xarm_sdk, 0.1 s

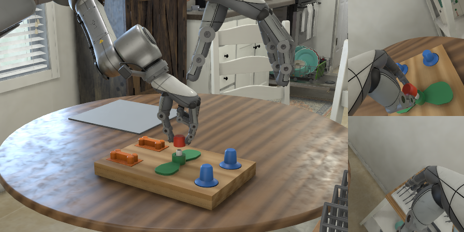R 562 -412 329, -1 0 -100, 87 -50 -1, 104, tips 9 -10 133, 25 112 135, 7 113 135, -11 113 131. L 625 -40 98, -1 0 -100, -78 62 1, 12, tips 15 -30 134, 16 -69 135, 7 -49 67, -12 -46 60. Base. Camera 242 -993 470, 34 89 -30, 93 -36 -1
right.set_servo_cartesian([561.9, -411.9, 328.5, -179.6, 0.1, 60.0])
right.set_gripper_position(850)
right.move_thumb(8.8, -10.0, 133.1)
right.move_index(24.9, 112.3, 134.9)
right.move_middle(6.5, 112.7, 135.3)
right.move_ring(-11.4, 113.1, 131.3)
left.set_servo_cartesian([625.3, -40.0, 98.5, 179.6, -0.1, -128.3])
left.set_gripper_position(99)
left.move_thumb(15.2, -30.4, 134.0)
left.move_index(16.4, -68.6, 135.4)
left.move_middle(7.1, -48.8, 67.5)
left.move_ring(-11.5, -46.2, 60.1)
base.move(0.0, 0.0, 0.0)

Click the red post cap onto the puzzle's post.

right.set_servo_cartesian([561.9, -411.4, 328.9, -179.7, 0.1, 60.0])
right.move_thumb(8.8, -9.9, 133.1)
left.set_servo_cartesian([624.8, -41.2, 96.4, 179.8, -0.3, -128.4])
left.set_gripper_position(0)
left.move_thumb(16.2, -48.4, 129.0)
left.move_index(19.2, -51.2, 130.0)
left.move_middle(7.1, -47.9, 68.2)
left.move_ring(-11.5, -45.8, 60.6)
base.move(0.2, 0.1, 0.0)
